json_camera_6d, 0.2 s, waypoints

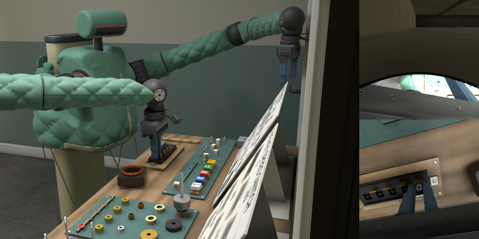R -78 115 1222, 2 96 28, -33 27 -91, 16. L 399 -155 1353, 1 96 29, -53 25 -81, 110. Camera 491, -1 -96 -29
{"right": {"position": [-0.078, 0.115, 1.222], "rotation": [0.945, 0.076, -0.317, -0.326, 0.274, -0.905], "gripper": 0.016}, "left": {"position": [0.399, -0.155, 1.353], "rotation": [0.847, 0.142, -0.512, -0.532, 0.252, -0.809], "gripper": 0.110}}

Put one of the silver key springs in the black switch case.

{"right": {"position": [-0.078, 0.112, 1.221], "rotation": [0.945, 0.076, -0.317, -0.326, 0.272, -0.905], "gripper": 0.026}, "left": {"position": [0.399, -0.155, 1.353], "rotation": [0.847, 0.142, -0.513, -0.532, 0.253, -0.808], "gripper": 0.110}}
